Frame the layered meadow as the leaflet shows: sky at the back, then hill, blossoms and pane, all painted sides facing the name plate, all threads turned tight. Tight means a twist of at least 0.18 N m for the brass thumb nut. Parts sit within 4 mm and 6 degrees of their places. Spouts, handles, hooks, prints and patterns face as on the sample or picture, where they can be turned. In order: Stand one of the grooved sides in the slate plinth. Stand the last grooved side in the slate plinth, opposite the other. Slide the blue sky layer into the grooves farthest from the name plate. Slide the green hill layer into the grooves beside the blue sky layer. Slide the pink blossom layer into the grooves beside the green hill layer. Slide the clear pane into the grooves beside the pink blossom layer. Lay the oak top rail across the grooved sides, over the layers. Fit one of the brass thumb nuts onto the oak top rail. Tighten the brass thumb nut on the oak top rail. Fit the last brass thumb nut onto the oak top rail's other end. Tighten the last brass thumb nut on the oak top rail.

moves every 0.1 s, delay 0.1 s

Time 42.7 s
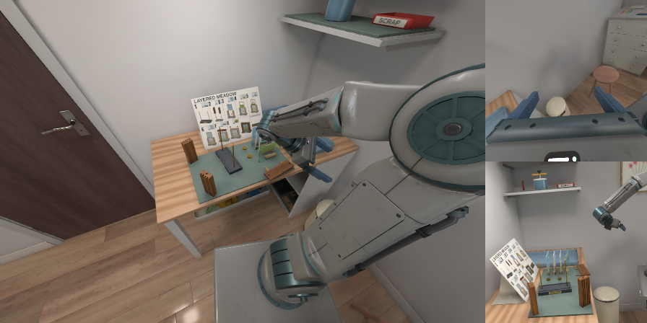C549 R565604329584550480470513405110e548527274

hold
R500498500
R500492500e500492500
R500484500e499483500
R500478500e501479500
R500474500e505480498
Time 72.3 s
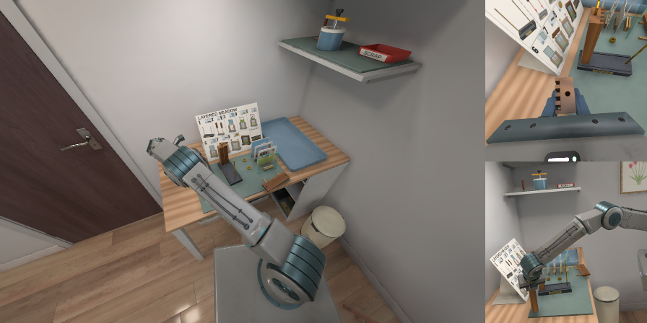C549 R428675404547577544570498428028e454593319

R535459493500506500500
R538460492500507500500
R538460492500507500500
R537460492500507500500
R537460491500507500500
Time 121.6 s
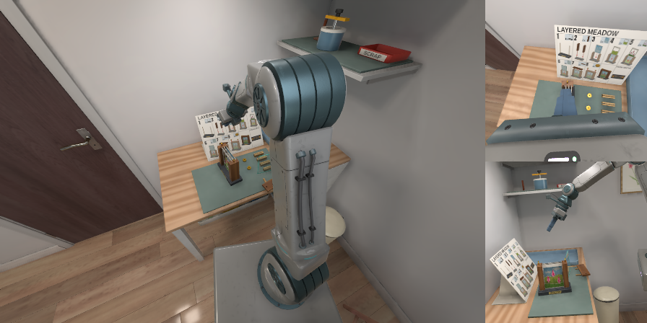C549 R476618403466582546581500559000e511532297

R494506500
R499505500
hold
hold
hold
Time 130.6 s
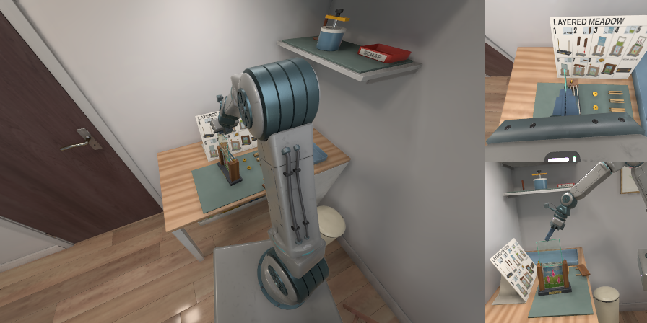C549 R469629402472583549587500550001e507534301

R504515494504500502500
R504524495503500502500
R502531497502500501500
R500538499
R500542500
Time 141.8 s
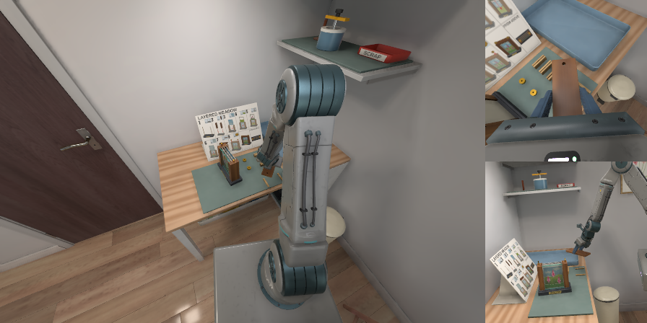C549 R532665387521580557594499466053e524539316

R467484507500482500500
R464487507500482500500
R462489507500482500500
R462490507500482501500
R462491507500482501500
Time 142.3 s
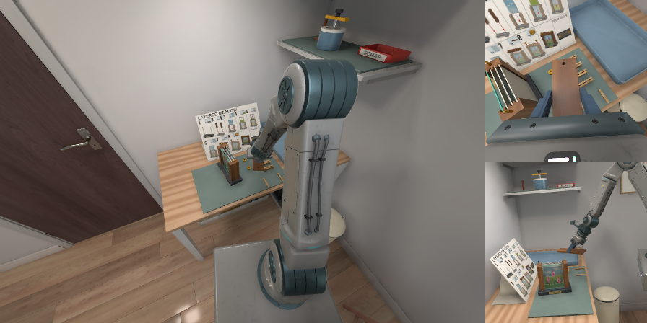C549 R513658391501580560600499500053e524536309

R462491507500482500500e508501503
R461491507500482500500e510502505
R462490507500482501500e509503505
R463490506500482501500e507504506
R465492505501484500500e506504507
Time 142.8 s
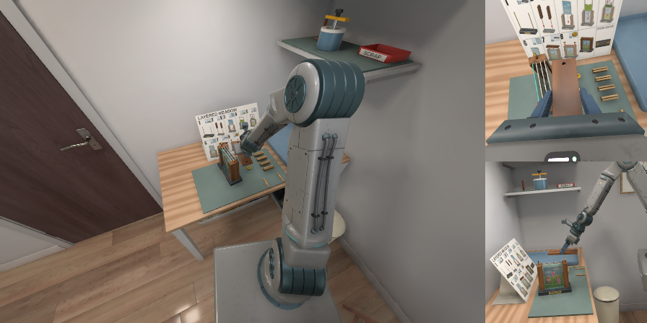C549 R492653394480580556594500534053e527536311

R476499503500487500500
R487505502500491501500
R495504501500495501500
hold
hold
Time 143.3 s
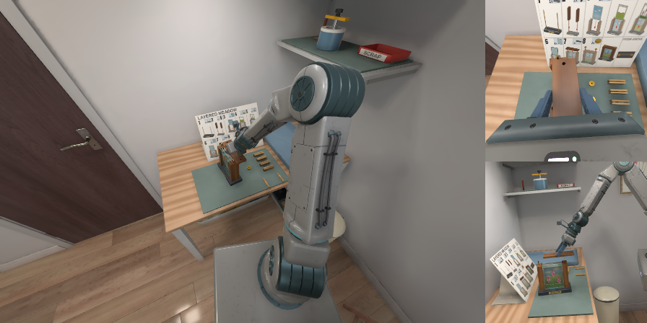C549 R482653396469580552587501550053e531539315

R500500500
hold
hold
hold
R491501507
R482501514
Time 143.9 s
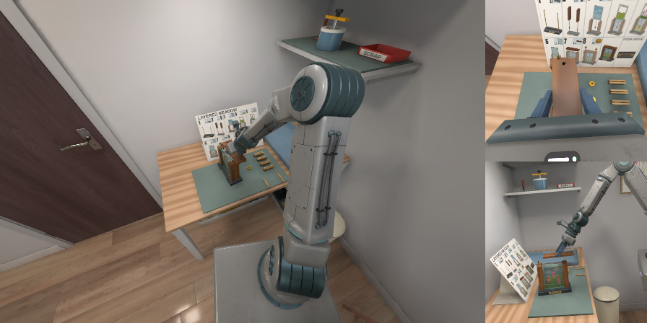C549 R483653396469580552587501550053e531539315

R478502515
R482502513
R490502508
R497503503
R500502500
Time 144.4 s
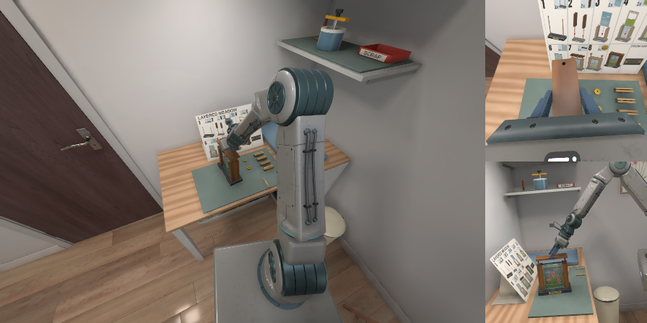C549 R474654403470580552587500550053e521542319

hold
hold
hold
hold
R500502500
R500504500
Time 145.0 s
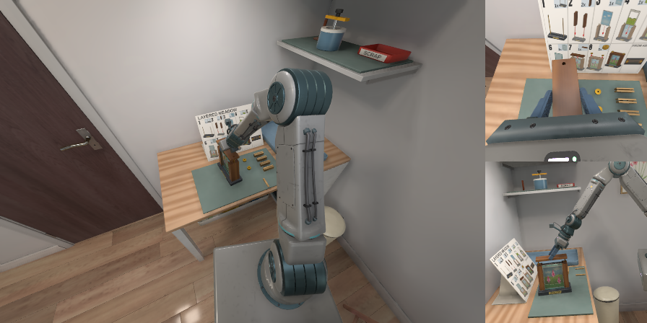C549 R474655403470580552587501550053e521543320

R500505500
R501504500
hold
R500501500
hold
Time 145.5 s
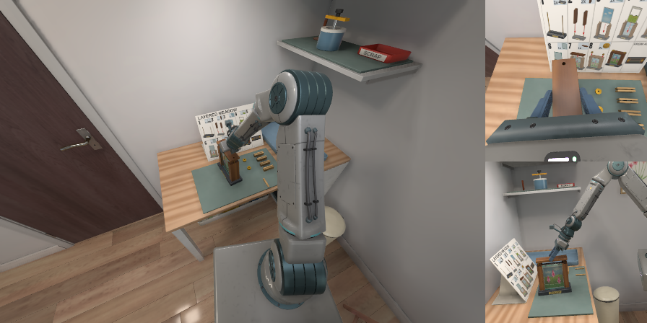C549 R474657403469580552587501550053e522544322

hold
R500502500
R500505500
R500506500
R501505500
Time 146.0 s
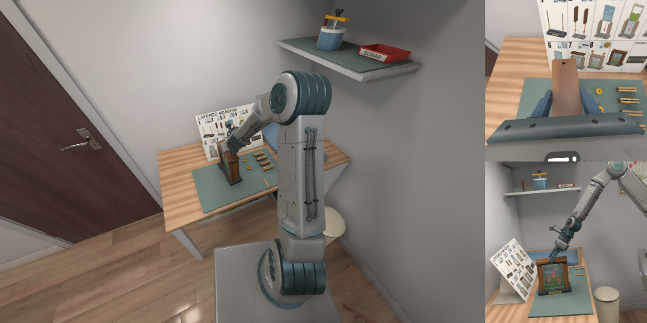C549 R474659403470580552587501550053e523545323

R500503499
hold
hold
hold
R500502500
R500504500
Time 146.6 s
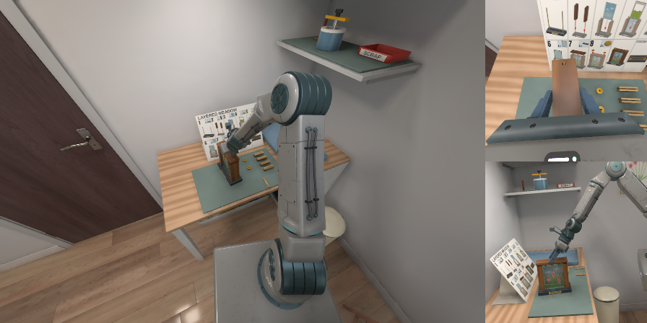C549 R474660403469580552587501550053e524546324

R501505500
R501505500
hold
R499501500
hold
hold
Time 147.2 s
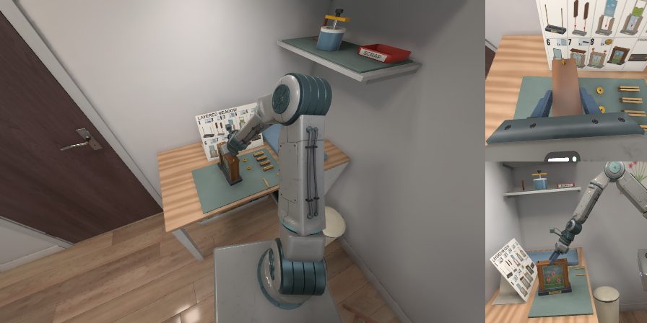C549 R474662403469580552587501550053e525547326

R500501500500500500513
hold
hold
hold
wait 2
R501489500500501499500
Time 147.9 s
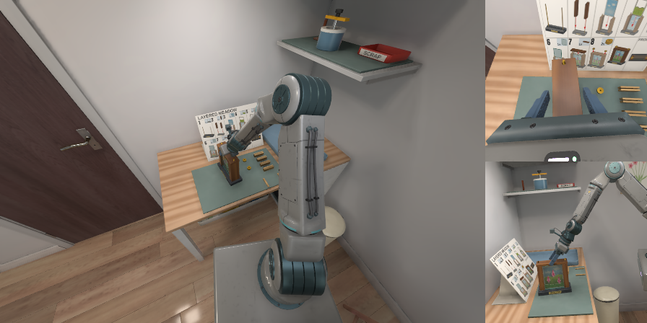C549 R474662403469580552587501550066e525547326

R502479500499502499500
R506481500496505498500
R512490503494508497500
R515495505492511497500e453498482
R519499505491513496500e452505487
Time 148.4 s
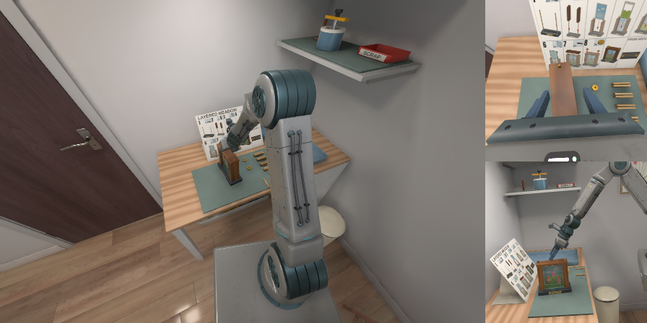C549 R477656403476583550590500544066e511542317

R522501504490514495500e455510492
R521501504489515496500
R522502504488515497500
R522502504488515497500
R521502504489515498500
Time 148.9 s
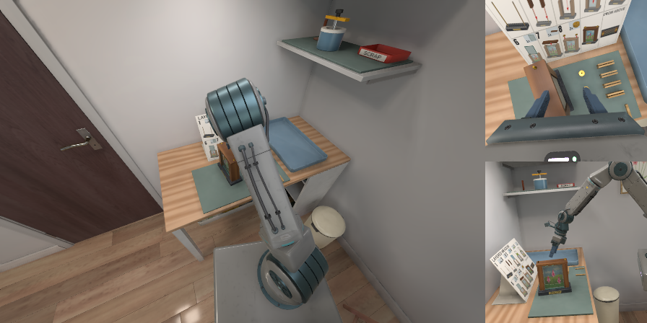C549 R488656406493593536598500519066e491547314

R519503504489515499500
R520506503488515499474
R520510503488514500500
R518518503488514501500
R518530503489514502500
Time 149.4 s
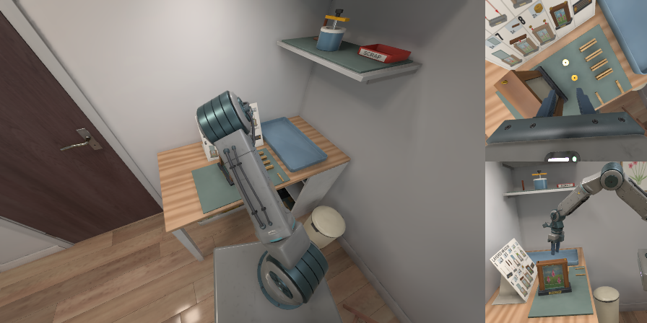C549 R499659407503599516600499491040e485556322

R515542503490512502500
R511549502493509502500
R507552502496506501500
R504552500498504501500
R502545500
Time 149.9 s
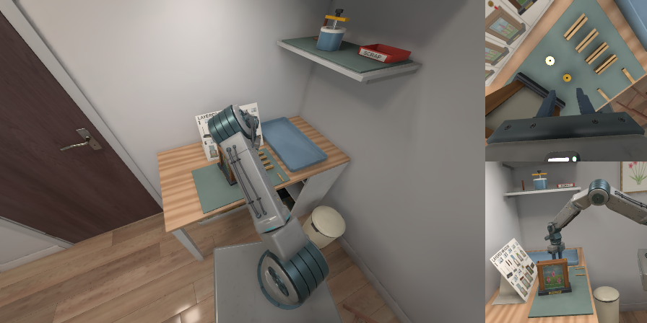C549 R506681408501600499596499471040e486574337

R501534500500500500500
R501521500
R500509500
hold
hold
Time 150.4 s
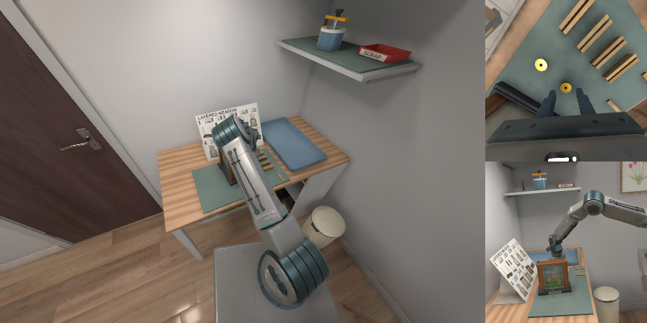C549 R507697408501600498595499469040e486583342

hold
R500500500
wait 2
R500509500
R500518500
R500521500
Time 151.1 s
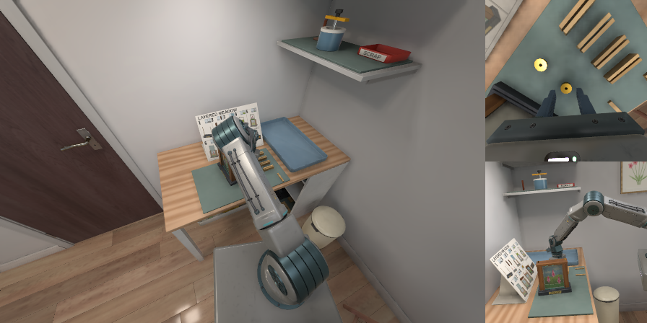C549 R506700408501600498595499469040e486584343

R500518500
R501511500
R501504500
hold
R500499500500500500460
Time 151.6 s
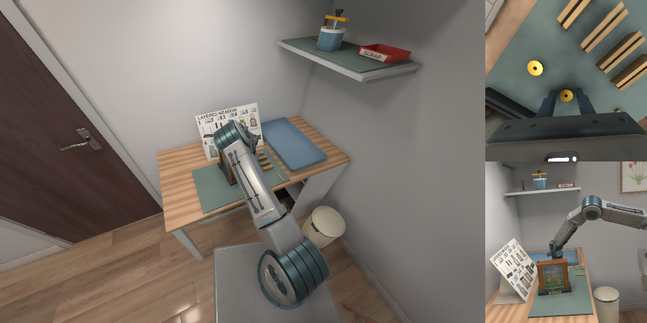C549 R507706408501600498595499469040e486589345

hold
hold
hold
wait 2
R500490500
R500479500
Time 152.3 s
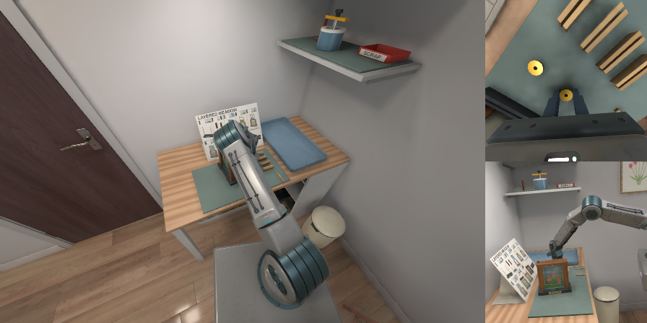C549 R507706408501600498595499469025e486589345

R500466499e503477491
R500458499
R499452499
R497451498500499500500
R494452494500497500500
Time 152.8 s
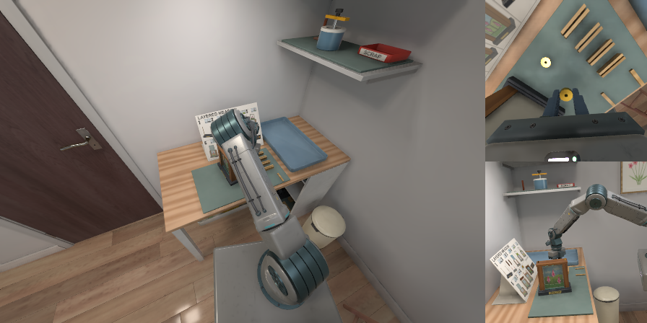C549 R506684408501600499595499470025e487576339

R490454489499494500500
R485458482499491500500
R480462478500489500500
R476466473500488500500
R474470471499486500500e491475467
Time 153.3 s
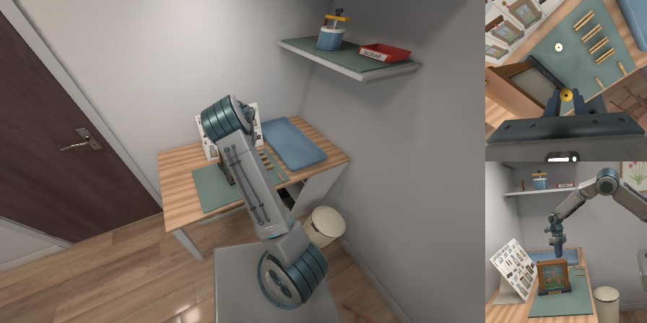C549 R498661400501600499599499485025e485560326

R474474471499486500500e489480468
R475477473500487500500
R481481479500490500500
R487487486499493500500e496492484
R493496493499496500500e492500492
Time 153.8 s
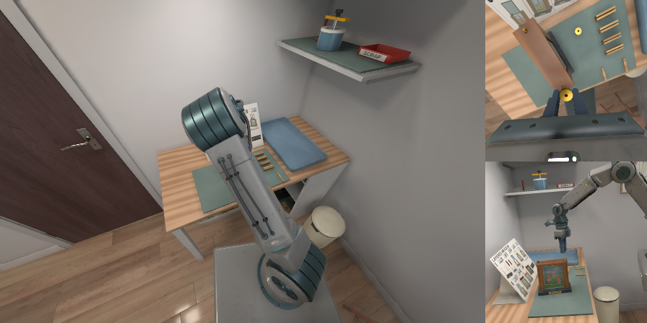C549 R486649387501600499600499506025e482549310

R497503498e492504497
hold
hold
hold
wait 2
R501507500
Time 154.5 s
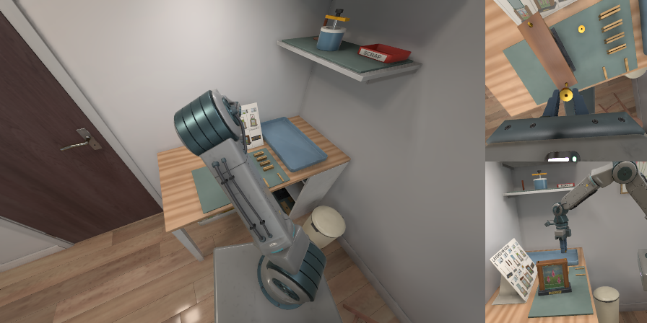C549 R485649385501600498600499509025e479549307

R501513500
R501516501
R500514500
R500511500
R500507500
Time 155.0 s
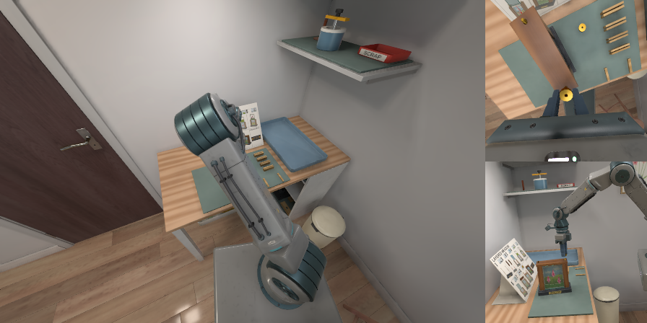C549 R485654385501600498600499509025e478552309

R501506500
R500505500
R500503500
hold
hold
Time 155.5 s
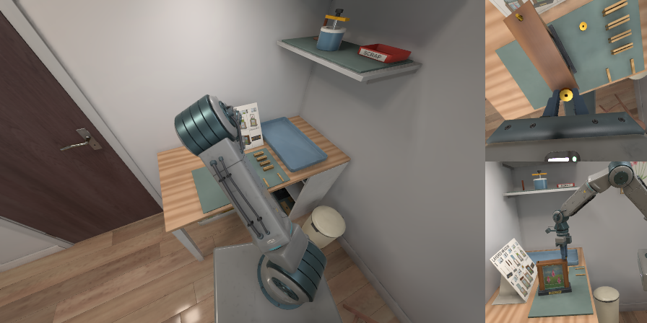C549 R485658385501600498600499509025e478553311

R500502500
R500505500
hold
hold
R500501500500523500500
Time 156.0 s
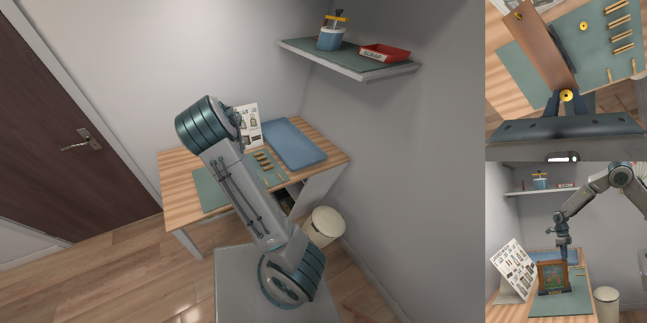C549 R485659385501600498600499509025e477553311

R500501500500546500500
R500501500500555500500
R500500500500556500500
R500500500500556499500
R501500501500556499500
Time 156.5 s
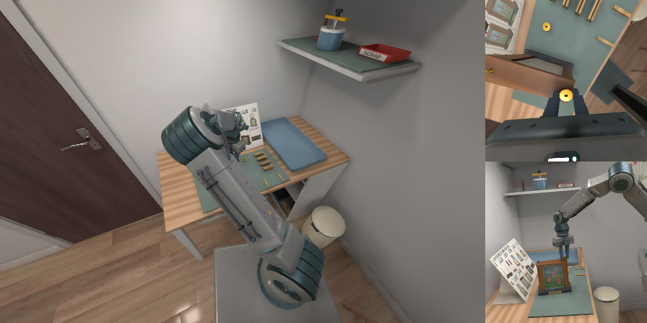C549 R485659385501600498572498431025e470558309

R501500501500555500500
R501500501500555500500
R501500500500556500500
R501500500500556500500
R501500500500555500500
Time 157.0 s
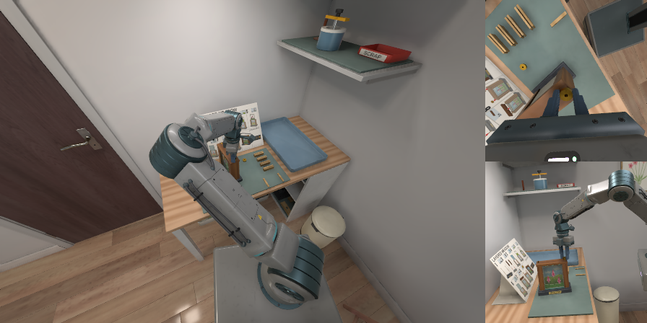C549 R485659385500600499476499403025e461566307

R501500500500555499500
R501500500500555500500
R501500500500551500500
R501500500500532500500
R501500500500512500510
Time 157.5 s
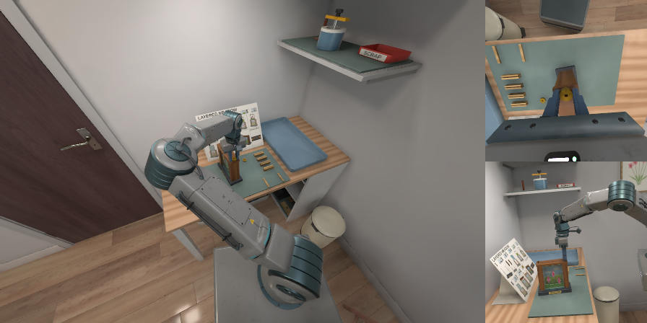C549 R485659385501600499406500465025e454575306

R501500500500502500508
R500500500500496500500
R500500500500477500500
R500500501500456500500
R501500500500446500500e510487502
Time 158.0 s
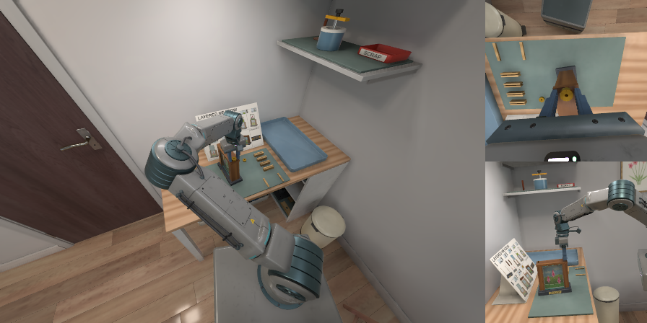C549 R485659385500600499415500448033e455575307

R500500500500445500500
R499500500500445499500
R500500500500445499500
R501500500500444500500
R500499500500444500500
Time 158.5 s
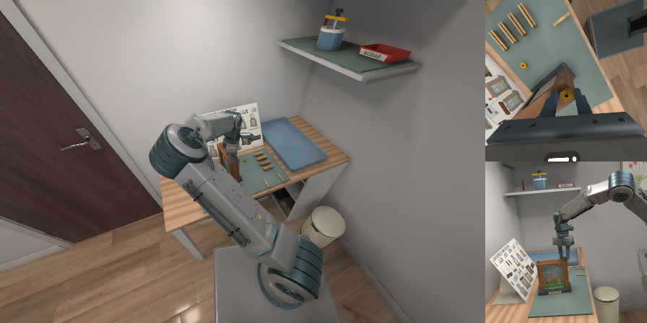C549 R485659385501600499502499400033e461567308

R500499500500445500500
R500500500500445500500
R500500500500445500500
R500500500500445500500
R500500500500445500500
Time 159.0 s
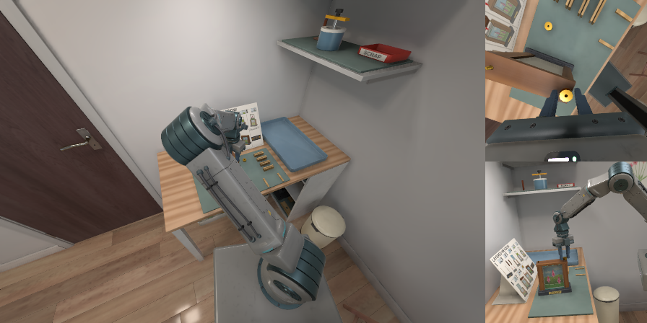C549 R485659385501600499587498452033e470558309

R500500500500445500500
R500500500500445500500
R500499500500445500500
R500499499500445500500e510494502
R500500499500445500500e502498500
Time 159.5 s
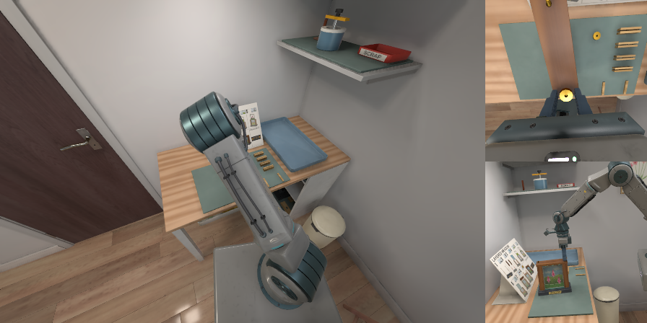C549 R485659385501600499586499551033e480552312

R499500499500445500500e500500500
R500500500499445500500e502499501
R501500500499445500500e503499501
R500500500500444501500e501499500
R499500499500444501500e498501499
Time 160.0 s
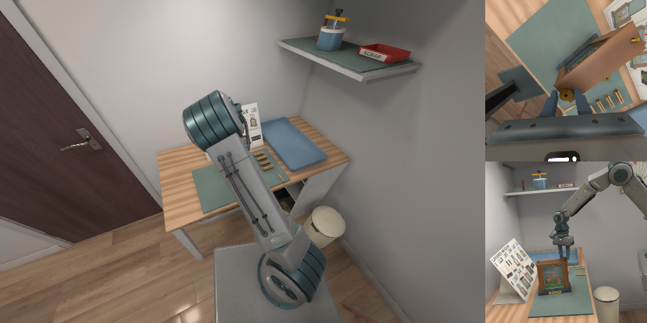C549 R485659385501600499499501600033e481551312

R500500499500445500500e498501500
R501500500500445500500e504498501
R501500501500448500500
R501500500500468500500
R500500500500489500500
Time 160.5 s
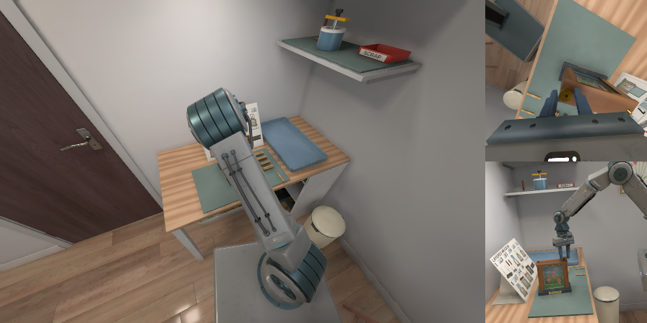C549 R485660385500600499416501555033e483550312

hold
hold
R501499500500500500467
hold
hold
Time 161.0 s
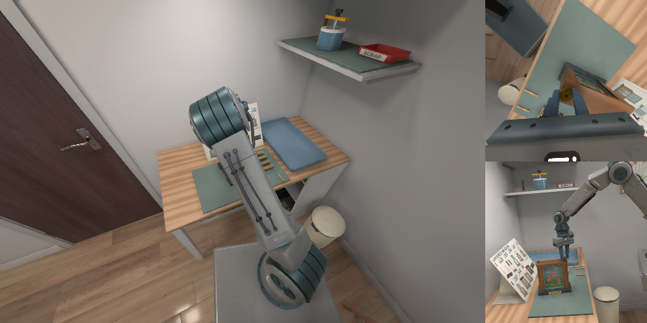C549 R485660385500600499414501551025e484550313

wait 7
R501499500500523500500
R500499500500547500500
R500499500500555500500
R500499500500555500500e478511494
R500499500500555500500
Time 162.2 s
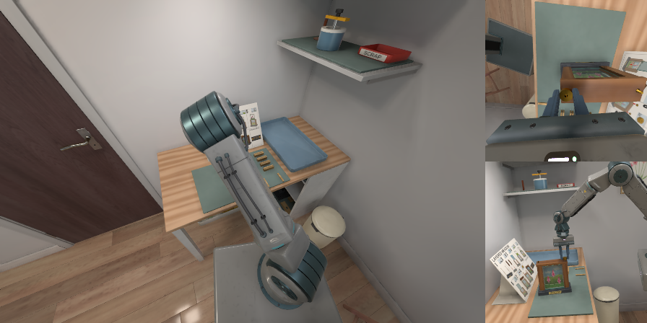C549 R485660385500600499454501589025e479552311

R500499500500555499500
R500499500500555500500
R500499500500555500500
R500499500500555500500e480517495
R500499500500556500500
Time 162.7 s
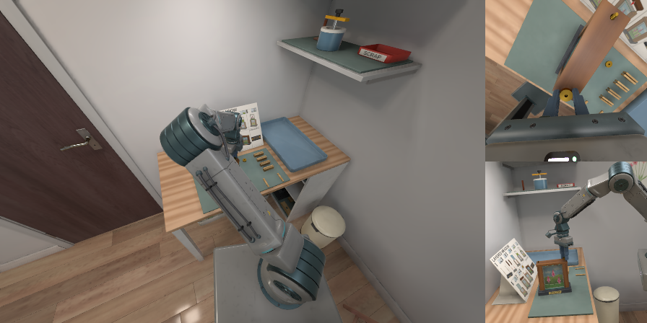C549 R485660385501600499553500585025e469559309

R500499500500556499500
R500499500500555500500
R500499500500555500500
R500499500500555500500
R500499500500555500500e485519498
